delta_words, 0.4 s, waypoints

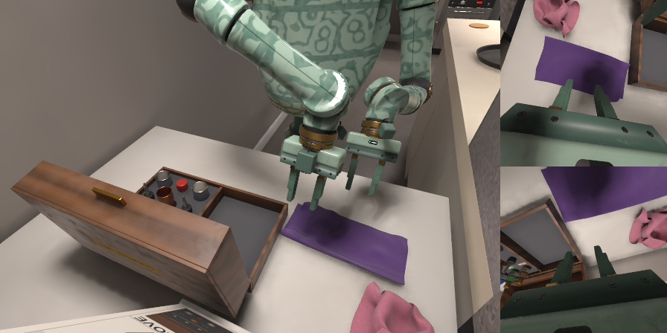R 87 429 402, -17 95 -27, 85 0 -53, 40. L 234 473 473, -26 81 -52, -90 0 44, 40. Base. Camera 584, -3 64 77, 100 5 0

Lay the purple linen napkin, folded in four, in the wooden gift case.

R right 0 L left 40 away 10 cw 3 B511514533
